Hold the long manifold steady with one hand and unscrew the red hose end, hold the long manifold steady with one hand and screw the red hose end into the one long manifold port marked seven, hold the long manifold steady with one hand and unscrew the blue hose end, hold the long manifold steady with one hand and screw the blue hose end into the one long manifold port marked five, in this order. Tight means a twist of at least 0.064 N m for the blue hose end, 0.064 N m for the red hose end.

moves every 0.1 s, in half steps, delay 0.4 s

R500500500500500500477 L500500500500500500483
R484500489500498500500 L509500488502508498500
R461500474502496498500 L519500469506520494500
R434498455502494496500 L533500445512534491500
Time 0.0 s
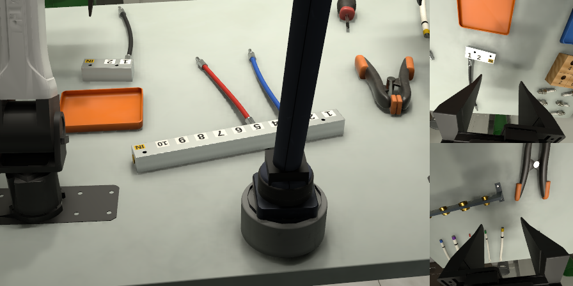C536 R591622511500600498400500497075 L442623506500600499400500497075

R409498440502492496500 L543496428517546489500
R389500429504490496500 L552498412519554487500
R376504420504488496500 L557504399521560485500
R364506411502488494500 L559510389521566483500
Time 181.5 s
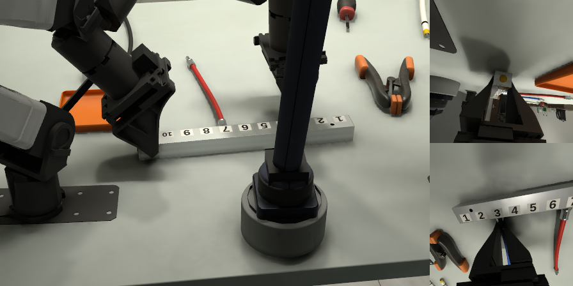C536 R529645464493600495401492488010 L481644448565576508486501599030

R504494500501500528500
R500494500507498478510
R502500502511498432508
R502504500513498400500
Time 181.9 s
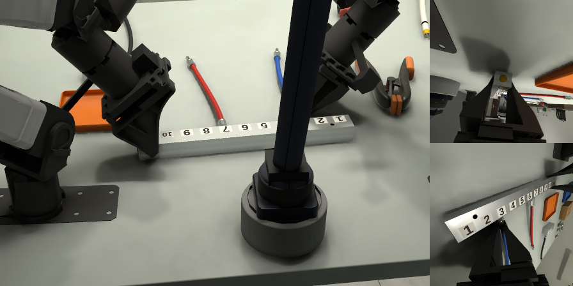C536 R529643464428568488432427492010 L481644448565576508486501599030

R504508496516496379500
R506508494516496369500
R508508492516496369500
R508506492518496375500
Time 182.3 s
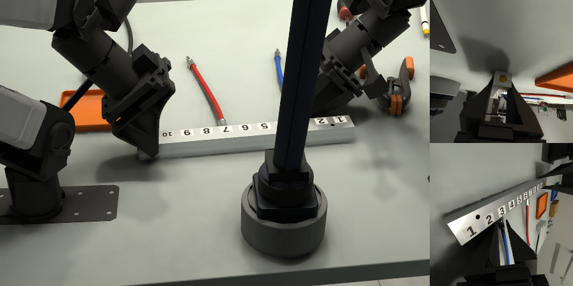C536 R529643464428569488432428492019 L481644448565576508487501599030

R508502492515496393500
R506500494512496418500
R502498498503498472500
R500498500495500524489
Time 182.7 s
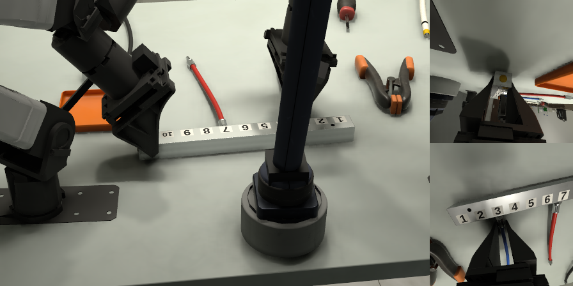C536 R529645464493600496401492487018 L481644448565576508487501599030

R496496500489502570500
R490496502487502604500
R490492502486500623500
R494490502488500632496
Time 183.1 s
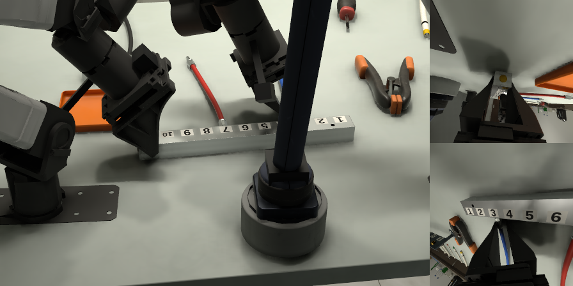C536 R530645463541591503410541487018 L481644448565575508487501599030

R498488502488500634500
R502486502488500626500
R504490502489500604500
R506494500490502582500
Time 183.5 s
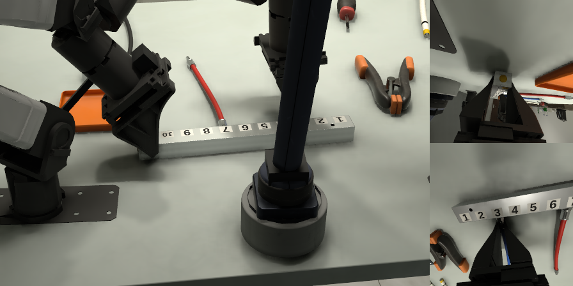C536 R530645464493600495401492488010 L481644448565576508487501599030

R506498500494502550500
R506500500497502526500
R504500500
hold
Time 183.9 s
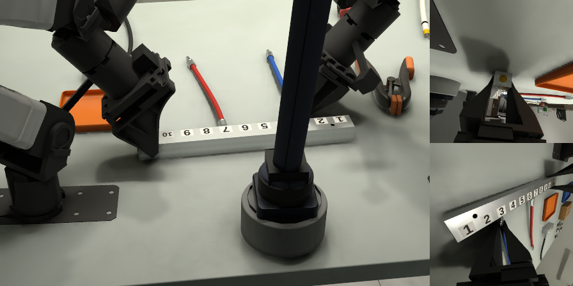C536 R529644464428568488432427492010 L481644448565576508487501599030

hold
R502496500505500478510
R500494500510500454508
R500496500514498423500
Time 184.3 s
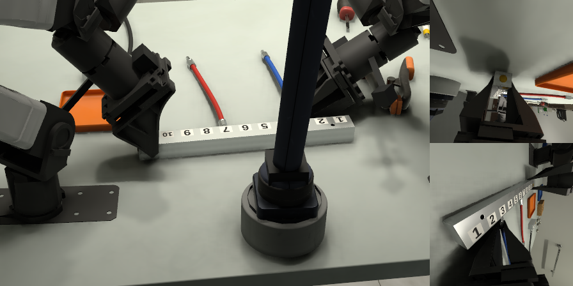C536 R529643464415551487450414495010 L481644448565575508487501599030

R500504496513496398500
R502510494514496379500
R504510494516496369500
R506508492518496367500
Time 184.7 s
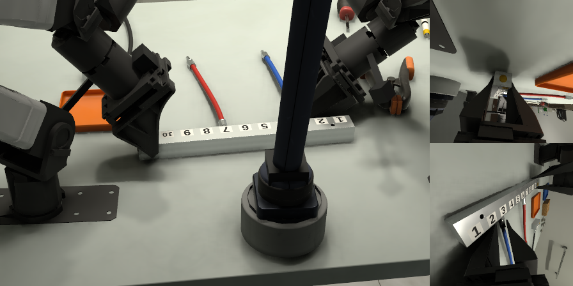C536 R529643464421560488440420494019 L481644448565575508487501599030

R508504492516496373500
R508500492515496393500
R506500494512496418500
R502498496503498470500
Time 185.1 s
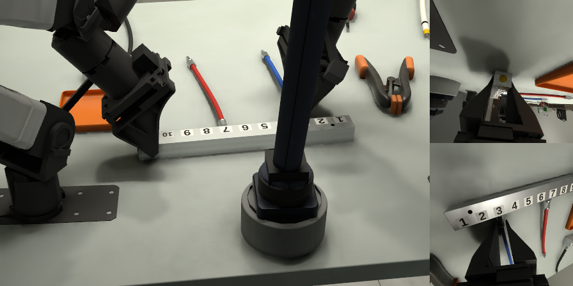C536 R529644464473596493404473488018 L481644448565575508487501599030

R500498498495500522489
R496496500489502570500
R490496502487504606500
R490494502486502625500
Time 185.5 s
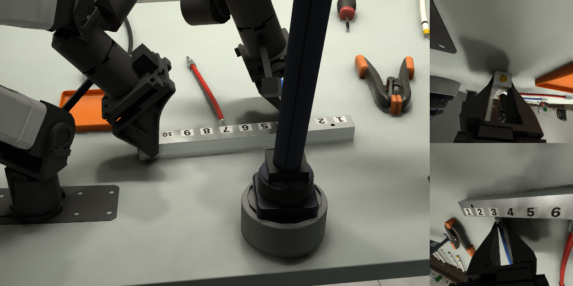C536 R530645463537593502408537487018 L481644448565575508487501599030

R492492504486500635496
R498490502488500634500
R502488500490500626504
R504492500491502606500
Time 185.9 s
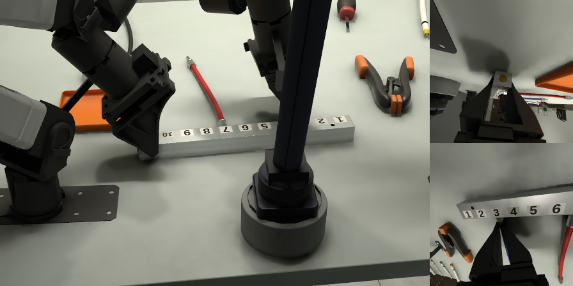C536 R530645463512599497401511488010 L481644448565576508487501599030

R506494498492502580500
R504494500499500528500
R498492500507498478510
R498498500511498432508
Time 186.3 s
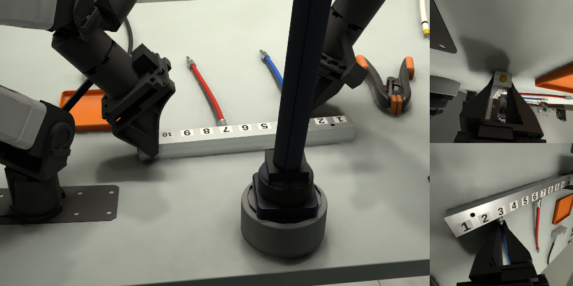C536 R529644464439578489422438491010 L481644448565576508487501599030

R498506498513498400500
R502510494514496381500
R506510492514496369500
R508508492516496367500
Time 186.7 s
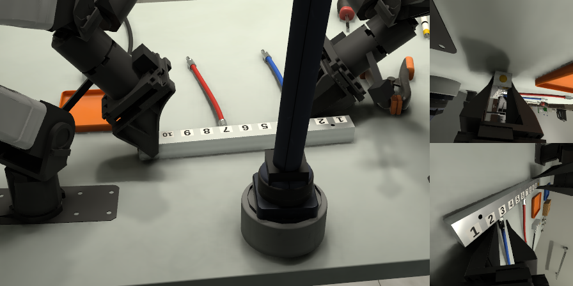C536 R529643464421560488440420493020 L481644448565575508487501599030

R508506494518494373500
R510502494515494393500
R506500494512496418500
R502498496503498472500
